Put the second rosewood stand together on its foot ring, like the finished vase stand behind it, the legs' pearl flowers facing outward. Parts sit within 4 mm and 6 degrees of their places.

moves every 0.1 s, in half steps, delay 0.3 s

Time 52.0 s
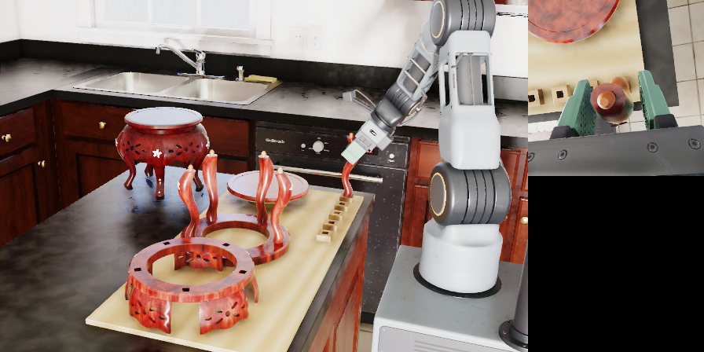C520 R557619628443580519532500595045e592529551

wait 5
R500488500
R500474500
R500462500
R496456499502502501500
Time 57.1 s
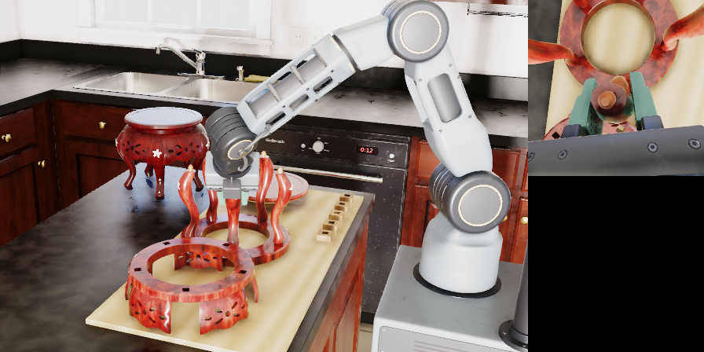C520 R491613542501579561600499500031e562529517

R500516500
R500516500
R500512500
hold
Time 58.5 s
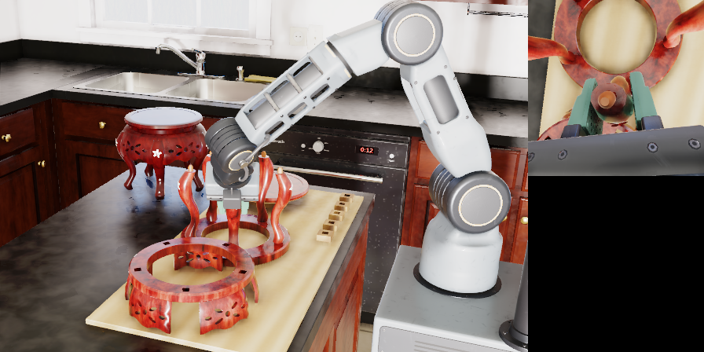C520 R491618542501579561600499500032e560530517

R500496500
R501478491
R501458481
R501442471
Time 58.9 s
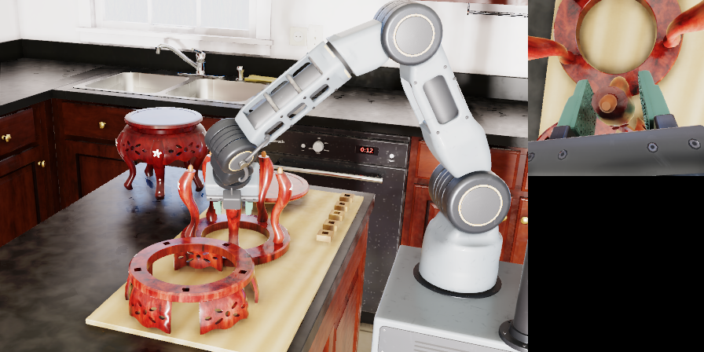C520 R491618542501579561600499500046e560530517

R501438464500498500510
R504454449500492500500
R513476433500484500500
R520502416500478500500
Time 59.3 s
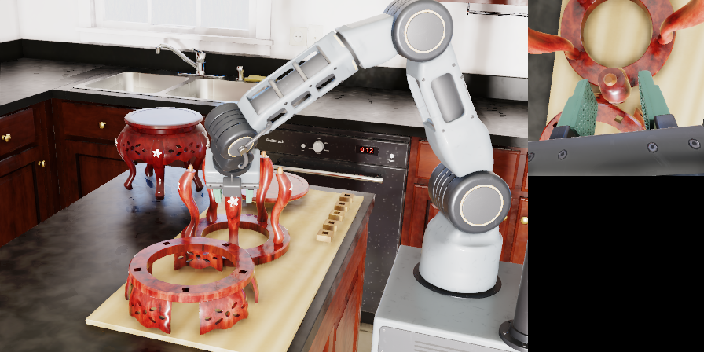C520 R491609538500579561600499500046e563529516

R527520406498474499500
R525534408498474499500
R523540418500476500500
R515548444500480500500
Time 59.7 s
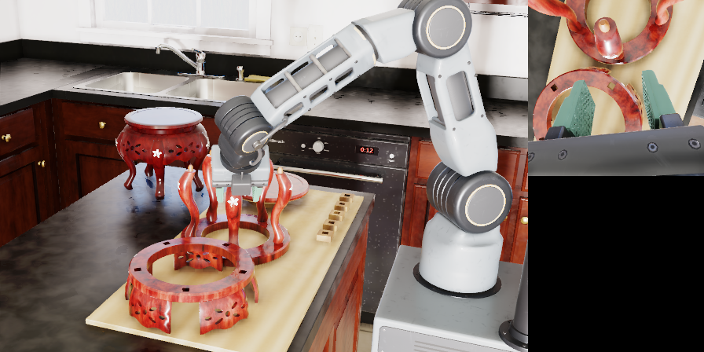C520 R494605523493579561599499512056e569527513

R508548471498484499500
R501532491
R500512500
hold
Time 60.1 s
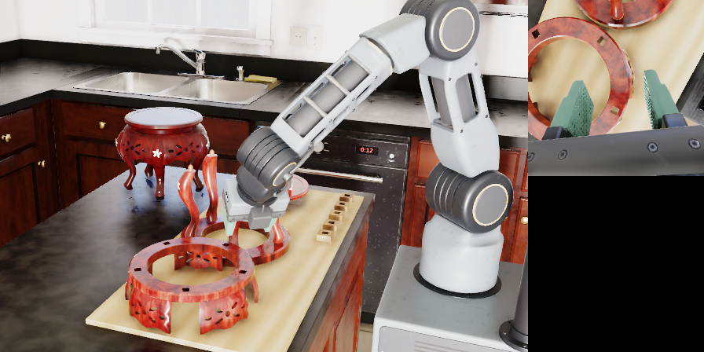C520 R497614508483579559596499528056e570527508

hold
R494528513
R490554525
R490568532500500500500
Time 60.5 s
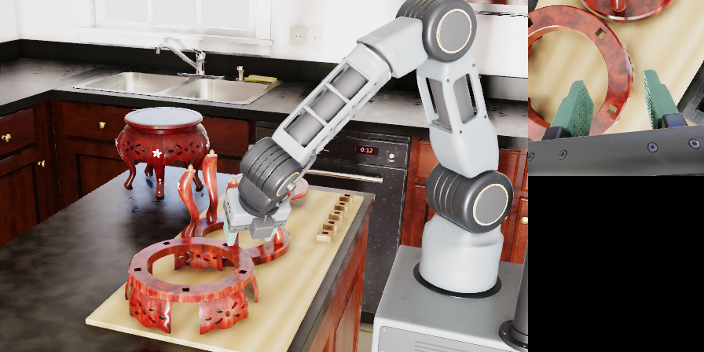C520 R498617508482580558595499530056e569528507

R492562529
R493552524
R495540518
R498520510
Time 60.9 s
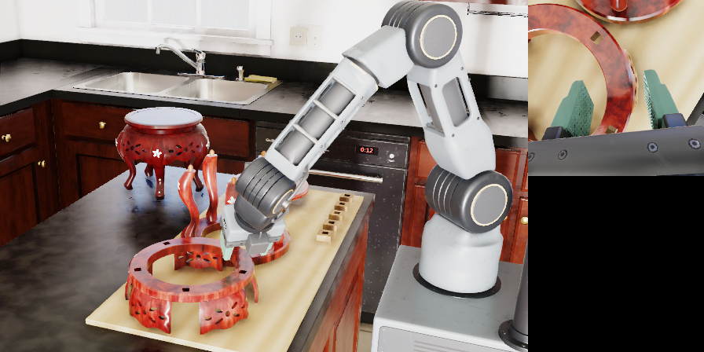C520 R496627513482580558595499530056e564530507

R500506503
hold
R500500500500500500460
R500500500500500500460
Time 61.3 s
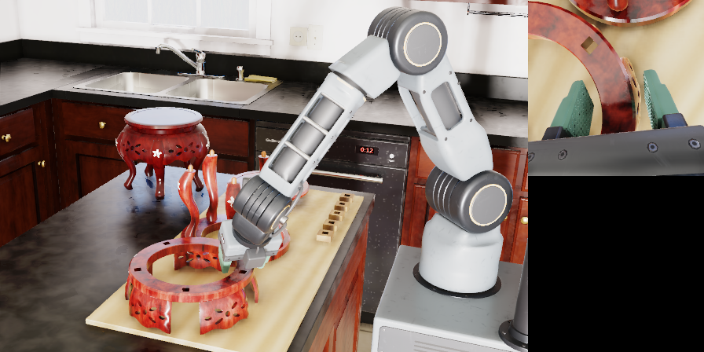C520 R495634516482580558595499530056e558532506

R500500500500500500460
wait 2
R500500500500500500460
R500500500500500500460
hold
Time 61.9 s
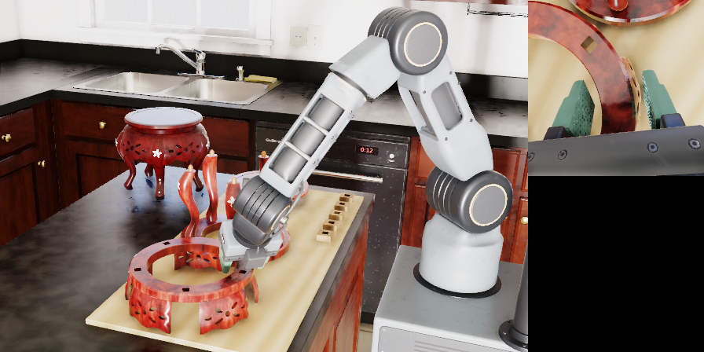C520 R495634516482580558595499530049e558533506

hold
hold
R500488500
R498474499
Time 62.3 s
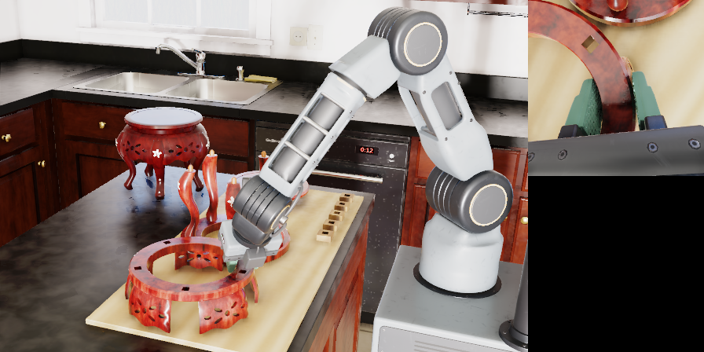C520 R495634516483580558595498531034e558533506

R496450495
R497430490
R497416490
R496408495
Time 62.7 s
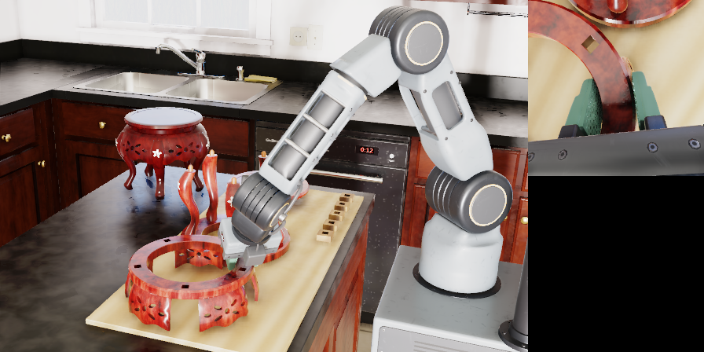C520 R495632516483580558595498531034e559532507

R492396504
R490388515
R490390535
R492400553
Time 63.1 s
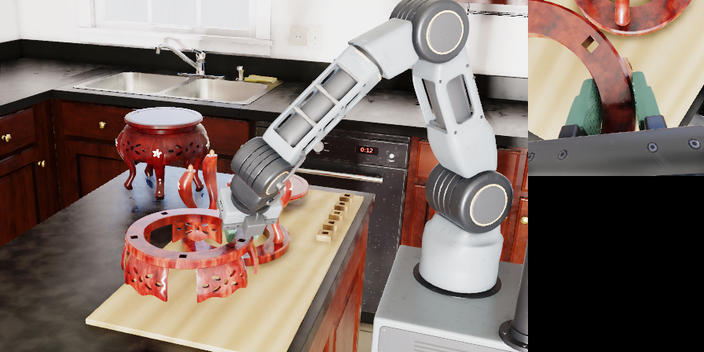C520 R494616514483580558595498531034e568528509

R499416575
R505430591
R512446601502500501500
R519460606
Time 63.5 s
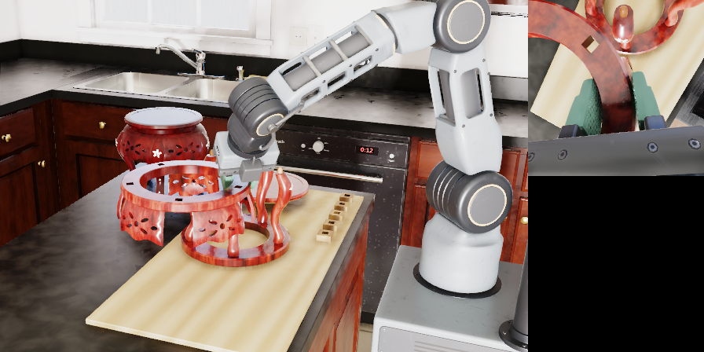C520 R493595520483580558595498531034e577524514

R527472607
R534478609
R542488608
R547498604499500502500
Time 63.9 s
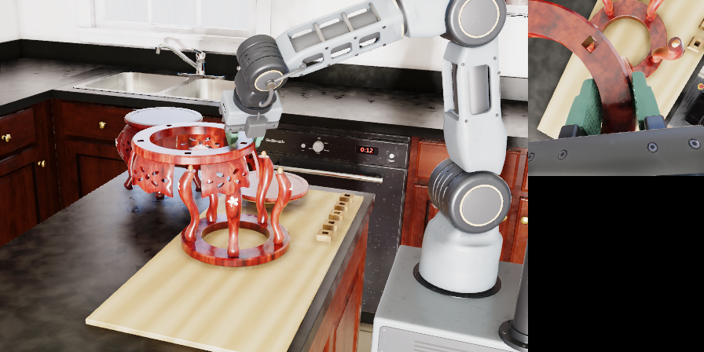C520 R495583541484580558595497531034e585523519

R552516593
R553532578502500501500
R539548552
R522554525
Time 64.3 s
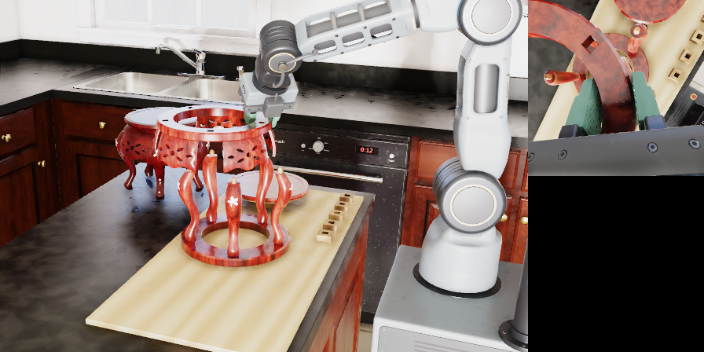C520 R503581563484580557595497531034e593522520

R508538506499500502500
R503516500
hold
hold
